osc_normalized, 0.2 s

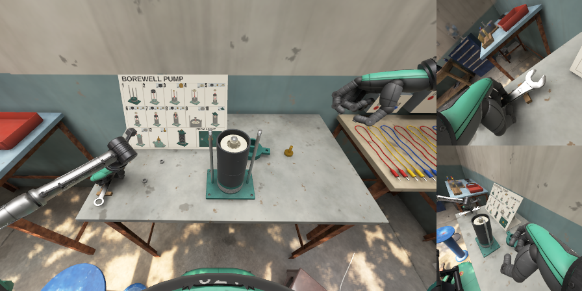R 404 -289 313, -31 45 -84, 82 57 1, 10, tips 18 29 107, 18 65 108, 6 43 75, -10 40 66, -21 40 59. L 437 392 1, 2 6 -100, -1 -100 -6, 0, tips 18 -37 104, 19 -55 106, 6 -45 62, -10 -43 56, -22 -42 51. Base. Head 0 45. Camera 99 0 555, 68 0 -74, 0 -100 0

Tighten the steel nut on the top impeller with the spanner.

[0.000, 0.000, 0.000, 0.000, 0.000, 0.000, 0.79, 0.000, 0.000, 0.000, 0.000, 0.000, 0.000, 0.000, 0.000, 0.000, 0.000, 0.000, 0.000, 0.000, 0.000, 0.000, 0.000, 0.000, 0.000, 0.000, 0.000, 0.000, 1.00, 0.009, -0.006, 0.004, 0.004, 0.008, -0.001, 0.000, 0.000, 0.000, 0.000, 0.000, 0.000, 0.000, 0.000, 0.000, 0.000, 0.000, 0.000, 0.000, 0.000]
